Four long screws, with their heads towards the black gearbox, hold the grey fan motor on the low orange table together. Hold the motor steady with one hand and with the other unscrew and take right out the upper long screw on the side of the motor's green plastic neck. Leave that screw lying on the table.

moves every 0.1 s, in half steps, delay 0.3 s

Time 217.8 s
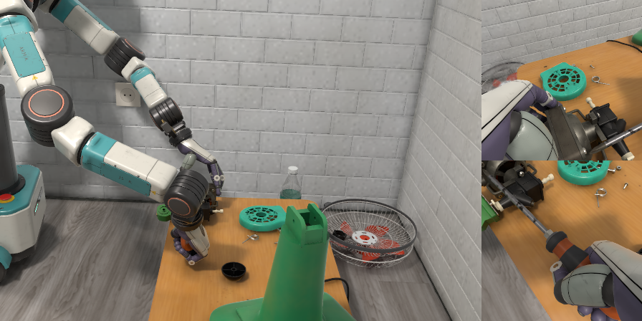C525 R468668487440579512575550543000t538577584i519532575m506528574r492525569l481528564e407589490 L479656543496588453400493495073t516492623i521403621m505405623r487406620l472409604e414593634

hold
hold
R500498502502500504500t503503500i500500499r500501501
R496496504503502512500t501504498r500501502
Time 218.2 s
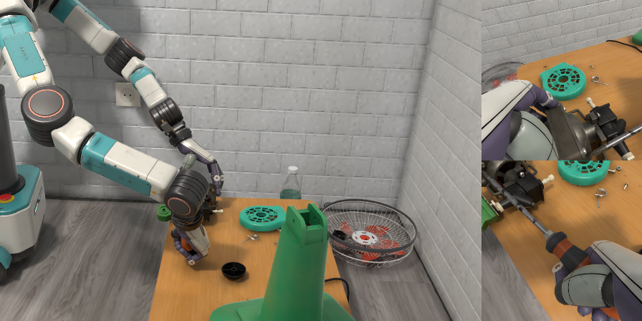C525 R468668487440579512575550543000t535578581i519532574m506528573r492525568l481529564e407589490 L479656543496588453400493495073t516492623i521403621m505405623r487406620l472409604e414593634

R496496506503504512500t499505495i500500497r500501502
R498498504502502506500t495506490r499501501
R500498502t494507488i500499494r499501499
R500500504t494507488i500499493r499500498
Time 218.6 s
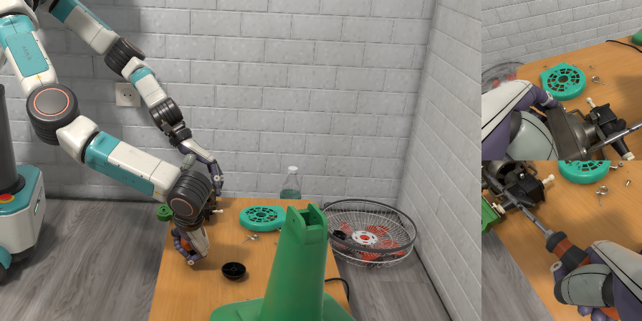C525 R467667488436576514573553543000t538577583i519532575m506528574r492526569l481529564e409589491 L479656543496588453400493495073t516492623i521403621m505405623r487406620l472409604e414593633

hold
hold
Rt503503500i500500499r501499499
Rt501504498i500499498
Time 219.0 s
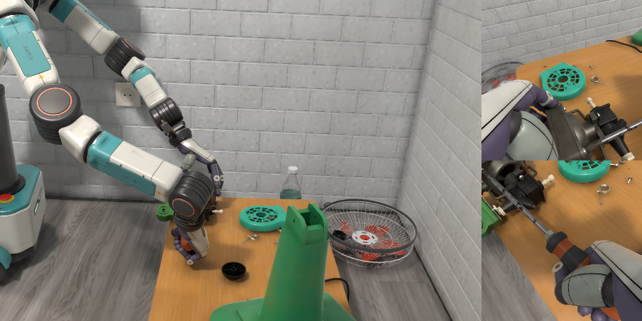C525 R467667488435575515572554543000t535578581i519532574m506528573r491527570l481529564e411589492 L479656543496588453400493496073t516492623i521403621m505405623r487406620l472409604e414593633

Rt499505495i500499497
Rt495506490i500499495r500500498
Rt494506489i500499494r499500496
Rt495506489i500499493
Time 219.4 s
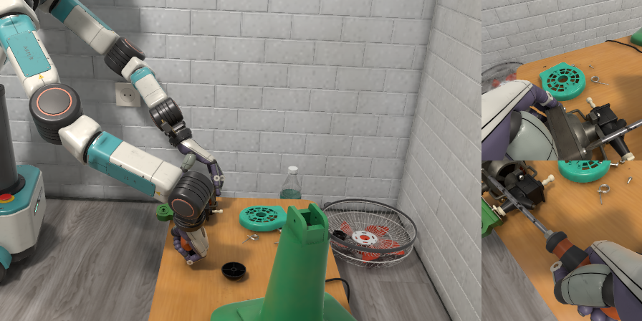C525 R467667488435575515572554543000t538577584i519532575m506528574r492526570l481529564e411589492 L479656543496588453400493496073t516492623i521403621m505405623r487406620l472409604e414593634

Rt500504497i500500499r500500499
Rt501504498i500500498
Rt498505495i500500497r500499499 Lt499455486i499524503m500520499r500508501
Rt495506491i500499495r500499498
Rt495506489i501499494r500499497l501500501
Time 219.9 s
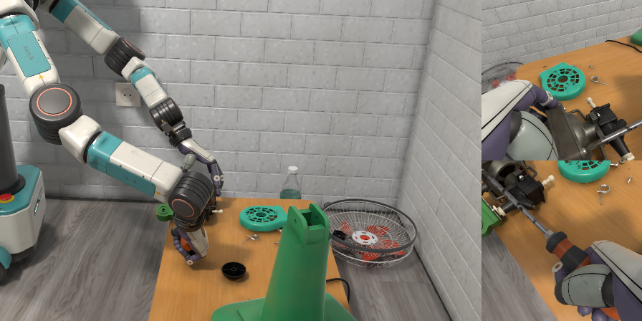C525 R467667489435574515572554543000t537578582i519532575m506528574r492526569l481528564e411589492 L479656543496588453400493496073t516492623i521403621m505405623r487406620l472409604e414593634

Rt495506489i501499493r500500496
R500502502
hold
hold
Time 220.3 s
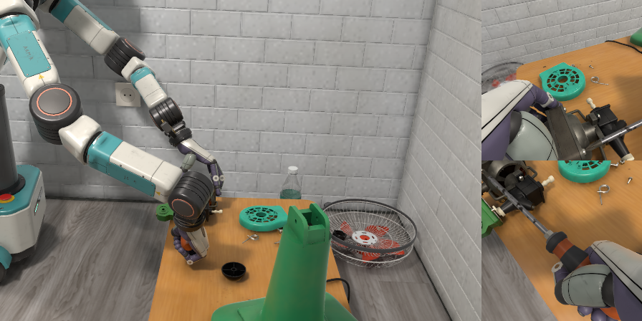C525 R467667489435575515572554543000t536578581i519532575m506528573r492526569l481528564e411589492 L479656543496588453400493496074t515492623i522402621m505405623r488405620l472409604e414593633

hold
hold
R500502500
hold
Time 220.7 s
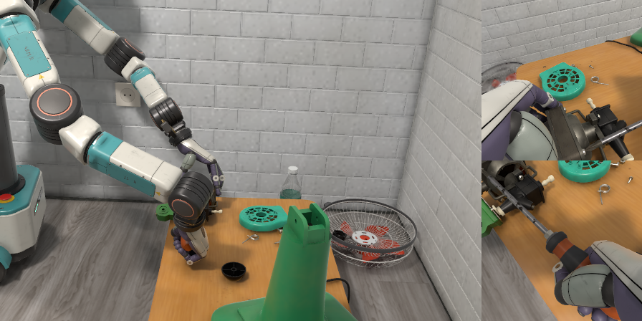C525 R467667489435575515572554543000t535578581i520532574m506528573r492526568l481528564e411589492 L479656543496588453400493496074t514492623i522402621m505405623r488405620l472409604e414593634

R500502502
hold
Rt504503501i499500499r499500500l501500500
Rt502504500i499500498
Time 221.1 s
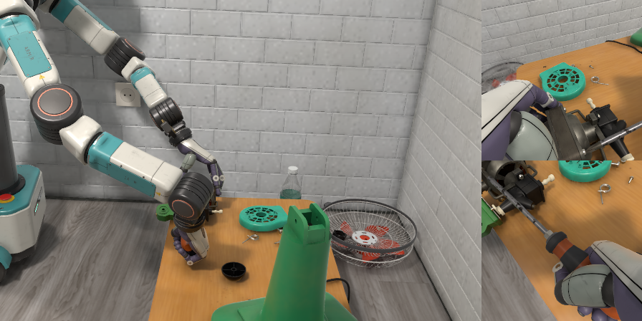C525 R467668489435575515572554543000t535578581i520532574m506528573r492526568l481528564e411589493 L479656543496588453400493496074t515492623i521402621m505405623r488405620l472409604e414593634

Rt499505498
Rt495506492i499499495r500501499
Rt494507489i500499494r500501498
Rt494507488i501499492 Lt501455486
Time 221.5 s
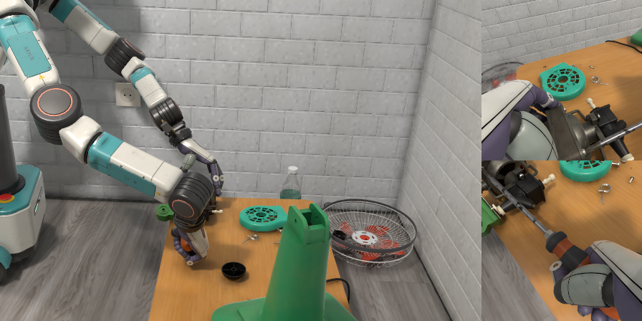C525 R467668489435575515572554543000t538577585i519532575m506528574r491526569l481528565e411589493 L479656543496588453400493496074t515492623i521402621m505405623r488405620l472409604e414593633

R502500500500500494500
R506502502501500486500
R512506505502500470500t502503498i500499499r500499499
R516508507502500454500t500504494i500499498
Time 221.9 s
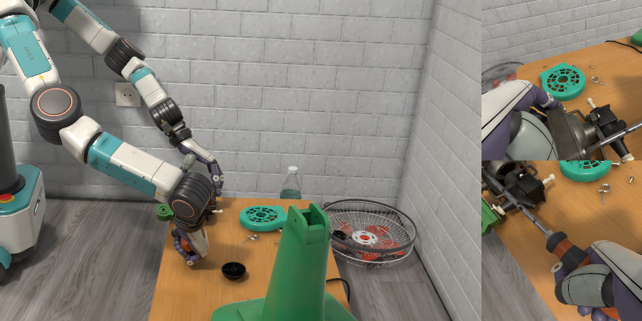C525 R467668489436575515573554543000t536578583i519532574m506528573r492527569l481528564e411589493 L479656543496588453400493496074t515492623i521402621m505405623r488405620l472409604e414593633

R520506507505498446500t497505490r500498498
R522504507505498444500i500499495r500498497
R522504505503500444500t495506490i500499494r500499496
R522502505503500444500t495506490i500500492
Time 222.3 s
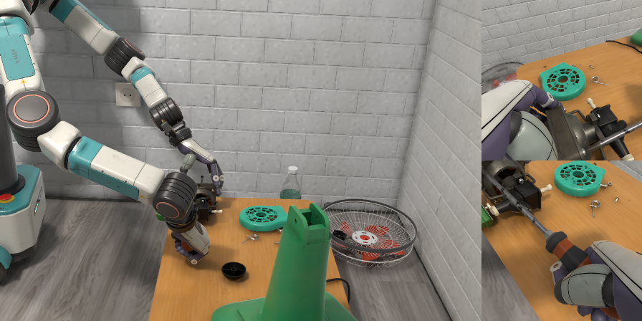C525 R470670489457589517584532544000t538577583i519532575m506528574r492526569l481528564e401591488 L479656543496588453400493496074t514492623i521402621m505405623r488405620l472409604e414593634

R522498505503500444500
R522496505503500444500
R520496505503500444500t503503501i500500499r500502501 Lt503455486
R520494503503500446500t501504500
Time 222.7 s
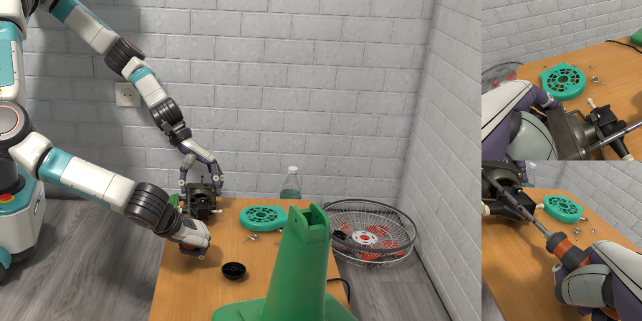C525 R478670490502598521589489544000t535578581i519532574m506528573r492525568l481528564e384599488 L479656543496588453400493496074t514492623i521402621m505405623r488405620l472409604e414593634

R518492503503500446500t498505498i500499498r499503501
R520490503503502444500t495506492i500499496r499502499
R518488505503502444500t494507488i500499494r499501498
R516486503503500446500i500499492r499499497
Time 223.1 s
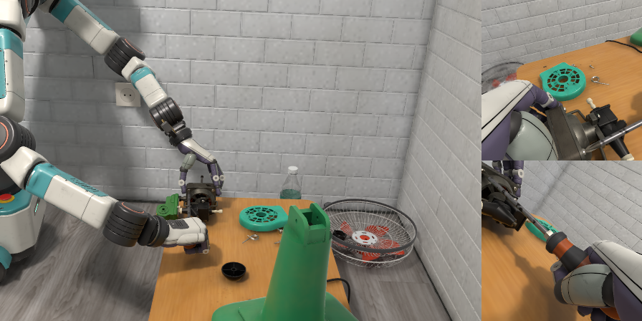C525 R484668491541588524577453544000t538577584i519532575m506528574r492527570l481528564e380609498 L479656543496588453400493496074t515492623i521402621m505405623r488405620l472409604e414593634

R514484503503498446500
R512484503503500448500t502503497i500500498r500498499
R510488503502500460500t500504494i500499497
R506492502501500476500t497504491
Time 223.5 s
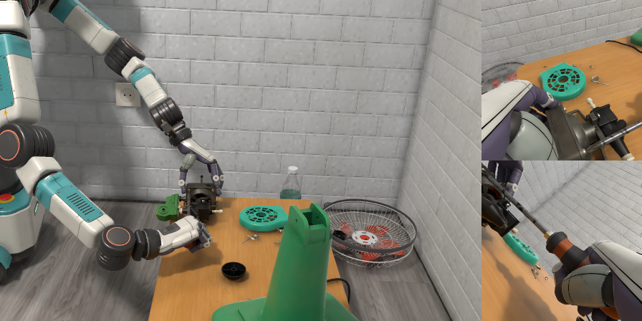C525 R488665491569567526555427542000t536578582i519532574m506528573r491527569l481528564e385613506 L479656543496588453400493496074t515492623i521402621m505405623r488406620l472409604e414593634

R502498498500500496500t495505491i501499495l501501500
R500504494499500510500t496505491i501499493
R498506492497500516500t496505491i501499492
R496508492497500522500
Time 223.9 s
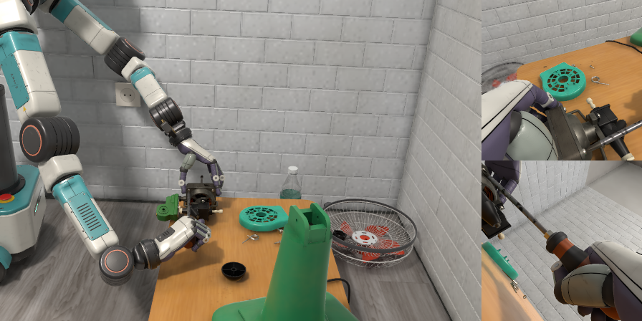C525 R490661491584547527535415540000t536578581i519532575m506528573r491526570l481528564e399609507 L479656543496588453400493496074t515492623i521402621m505405623r488406620l472409604e414593634

R492514492496500540500
R486518495495500556500e427506474
R480516497497502564500
R478516499496502568500
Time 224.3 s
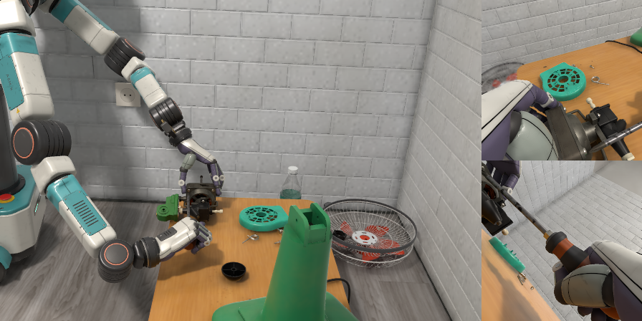C525 R489664489576559527547422541000t536578580i520531574m506528573r491526569l481528564e394611507 L479656543496588453400493496074t516492623i521402621m505405623r488406620l472409604e414593634

R478512499496500568500
R476510499496500568500
R474506499496500568500
R474502499496500568500t504503502i499500499
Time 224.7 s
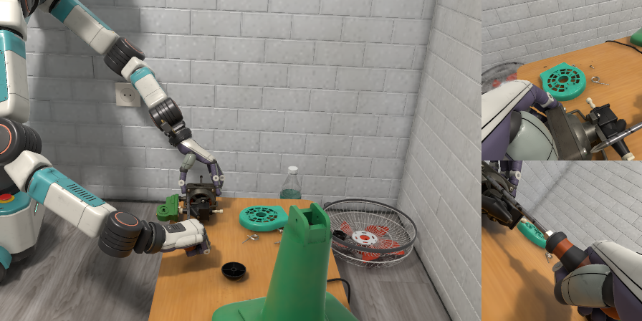C525 R483669489539589523578455544000t536578580i520531574m506528573r491526569l481528564e381609499 L479656543496588453400494496074t516492623i521402621m504405623r488406620l472409604e414593634

R472498497494502570500t502504502i499500498
R472496495494502570500t499505500i499500497
R474492497496502568500t495506494i499500495
R476490499496500566500t494507488i499500493
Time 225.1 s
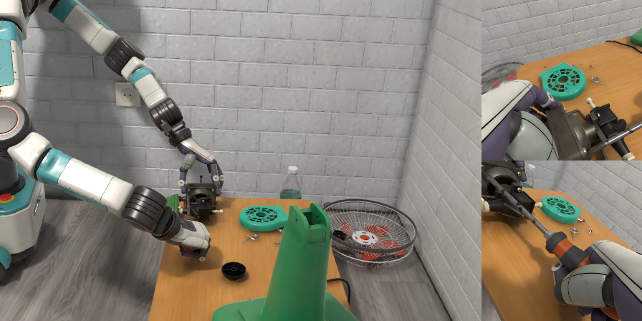C525 R476671488489598519589501545000t538578582i519532575m506528574r491526569l481528564e387597486 L479656543496588453400494496074t516492623i521402621m504405623r488406620l472409604e414593634

R482488501497500552500t494507489i500499492
R490490503498500532500
R496496506499500516500
Lt500455486m501519499r500506501
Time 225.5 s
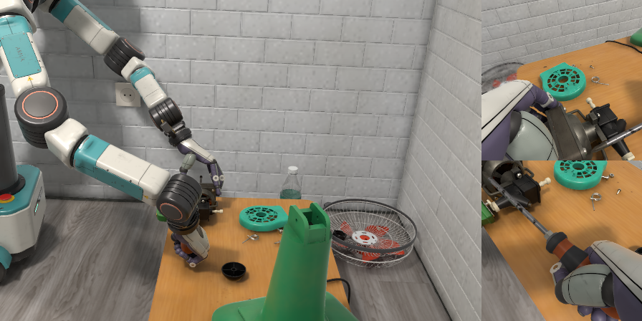C525 R468669487443581515577546543000t537577584i518532575m506528573r491526569l481528564e405590489 L479656543496588453400494496074t516492623i521402621m504405623r488406620l472409604e414593634

R500498502t502504496i501499499
R500498500t499504491i501499498
Rt497504490i501499497
R502496500502500498500i501499495
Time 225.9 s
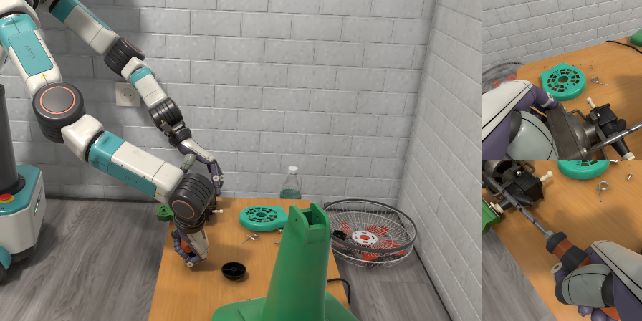C525 R467668488435574515572555542000t536578584i519532574m506528573r491526569l481528564e412588493 L479656543496588453400494496074t516492623i521402621m505405623r488406620l472409604e414593634

R504494502502500496500t496504491i501499493
R502496502500500494500t496505492i500499492
R502500504500500494500
R502500504500500496500
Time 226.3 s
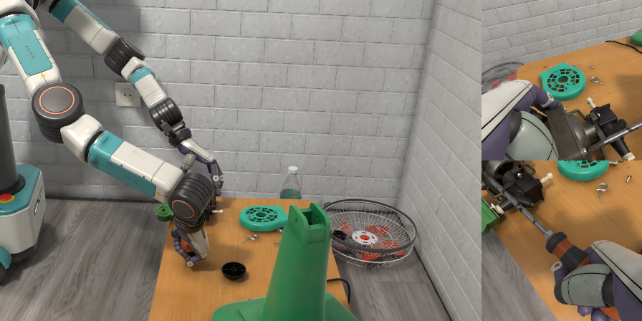C525 R467667488435575515572554543000t536578581i520531575m506528573r491526569l481528564e412588493 L479656543496588453400494495074t516492623i522402621m505405623r488406620l472409604e414593633

R502500504500500496500
Rt503503502i499500499
Rt500504501i499500498
Rt497505498i499500497
